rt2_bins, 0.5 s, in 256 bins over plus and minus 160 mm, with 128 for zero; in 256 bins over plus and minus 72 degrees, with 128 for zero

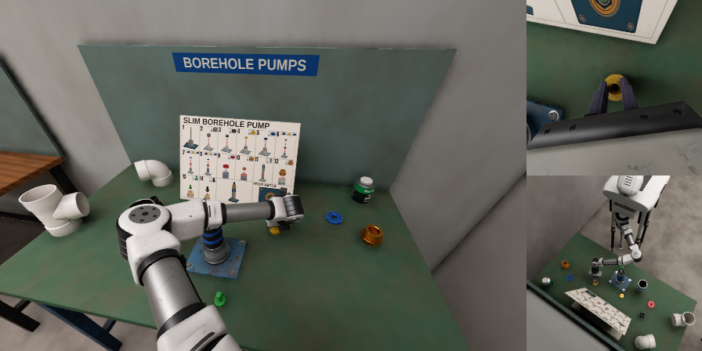R 780 2 37, 47 17 -86, 34 -94 0, 22. Base. Head 5 36. Camera 257 8 647, 80 7 -59, 9 -100 0

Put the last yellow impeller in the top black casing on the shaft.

0 125 132 150 128 128 130 226 128 128 128 128 128
